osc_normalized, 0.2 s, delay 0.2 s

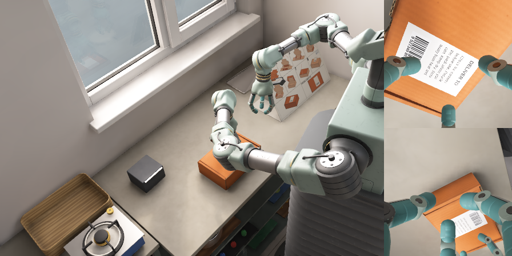R 461 -241 203, -1 14 -99, -34 93 14, 31, tips 0 -24 147, 20 12 146, -20 11 146. L 537 -68 128, 1 0 -100, 68 73 0, 72, tips 0 45 146, 36 -21 147, -39 -22 147. Base. Camera -32 846 1291, 45 -55 -70, -84 -53 -13

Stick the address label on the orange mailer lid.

[0.000, 0.000, 0.000, 0.000, 0.000, 0.000, 0.57, 0.000, 0.000, 0.000, 0.000, 0.000, 0.000, 0.000, 0.000, 0.000, -0.118, 0.228, 0.162, 0.000, 0.000, 0.000, -0.02, 0.000, 0.000, 0.000, 0.000, 0.000, 0.000, 0.000, 0.000, 0.000, 0.000, 0.000, 0.000]
